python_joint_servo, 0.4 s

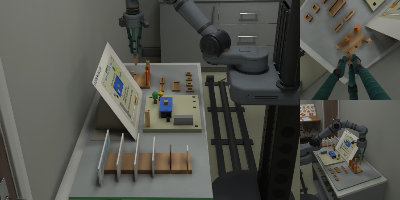R joints 4 29 41 65 -25 88 -60, 595 -254 164, 0 0 -100, -3 100 0, 22. Torso joints 702. Base. Camera 334 1670 958, 9 -87 -48, -100 -8 -4
arm.servo_j([0.063, 0.513, 0.722, 1.132, -0.445, 1.529, -1.051])
arm.gripper.move(0.022)
torso.move(0.702)
base.move(0.000, 0.000, 0.000)

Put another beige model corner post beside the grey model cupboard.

arm.servo_j([-0.172, 0.725, 0.484, 1.457, -0.408, 1.427, -0.990])
arm.gripper.move(0.019)
torso.move(0.704)
